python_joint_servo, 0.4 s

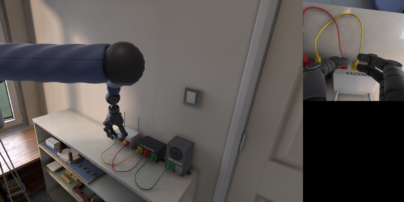R joints 100 57 -117 121 -68 -10 52, 634 -339 81, 9 0 -100, -18 98 -1, 20, tips 0 -24 160, 15 19 160, -15 19 160. Torso joints 740. Camera 112 -1080 652, 69 64 -34, 69 -72 6
arm.servo_j([1.741, 0.989, -2.048, 2.115, -1.195, -0.171, 0.905])
arm.gripper.move(0.020)
arm.move_thumb(0.000, -0.024, 0.160)
arm.move_index(0.015, 0.019, 0.160)
arm.move_middle(-0.015, 0.019, 0.160)
torso.move(0.740)

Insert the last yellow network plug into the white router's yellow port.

arm.servo_j([1.834, 1.157, -2.037, 2.359, -1.303, -0.333, 0.974])
arm.gripper.move(0.045)
arm.move_thumb(0.000, -0.034, 0.159)
arm.move_index(0.015, 0.033, 0.160)
arm.move_middle(-0.015, 0.033, 0.160)
